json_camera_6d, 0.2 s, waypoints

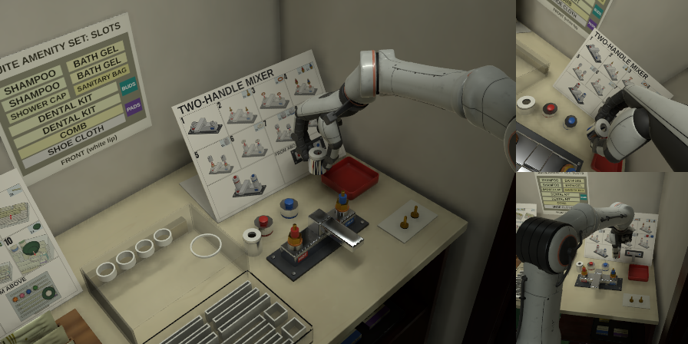R 138 -35 1289, 6 78 62, -65 -44 62, 35, tips 21 38 176, 34 94 178, 9 94 178, -14 61 80, -31 60 72. Base. Camera 964, -6 -77 -64
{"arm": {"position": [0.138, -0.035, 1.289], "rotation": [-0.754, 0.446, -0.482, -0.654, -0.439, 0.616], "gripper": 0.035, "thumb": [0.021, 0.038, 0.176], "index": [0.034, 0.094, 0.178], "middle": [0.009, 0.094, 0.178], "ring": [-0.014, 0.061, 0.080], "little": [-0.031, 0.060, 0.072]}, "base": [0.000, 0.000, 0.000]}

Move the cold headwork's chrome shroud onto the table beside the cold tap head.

{"arm": {"position": [0.121, -0.028, 1.324], "rotation": [-0.755, 0.447, -0.481, -0.654, -0.450, 0.609], "gripper": 0.020, "thumb": [0.022, 0.054, 0.172], "index": [0.033, 0.085, 0.176], "middle": [0.009, 0.087, 0.175], "ring": [-0.014, 0.061, 0.079], "little": [-0.030, 0.059, 0.073]}, "base": [0.000, 0.000, 0.000]}
